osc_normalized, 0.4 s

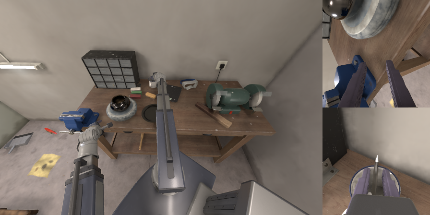R 631 -753 975, 75 -43 -50, -50 -87 0, 21. L 569 -155 942, 65 -41 -64, -65 14 -75, 34. Camera 8 -65 1554, 41 -54 -74, -80 -60 0

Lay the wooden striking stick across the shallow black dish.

[-0.003, -0.001, 0.082, 0.000, 0.000, 0.000, 0.48, -0.004, -0.001, 0.087, 0.000, 0.000, 0.000, 0.15]
